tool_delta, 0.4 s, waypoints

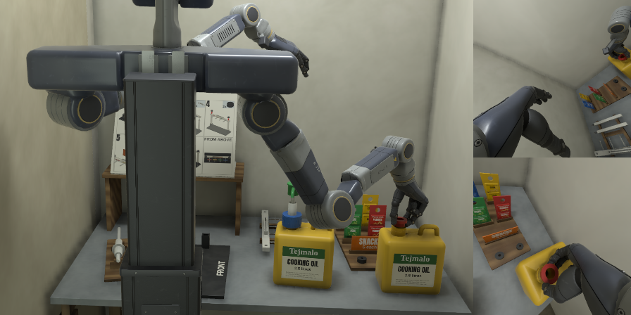R 482 652 1634, -23 97 -7, 85 23 47, 29, tips 16 24 124, 24 70 125, 6 67 124, -10 41 59, -22 40 54. L 158 277 1855, 9 93 36, -97 16 -17, 96, tips 15 12 123, 21 -106 124, 4 -106 125, -13 -107 122, -28 -104 102. Base. Camera 859, 1 28 96, 100 -2 0

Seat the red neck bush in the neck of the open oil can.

R498500502501500500486t501506499i500497499m500501501r500500500l501500500 L500500501
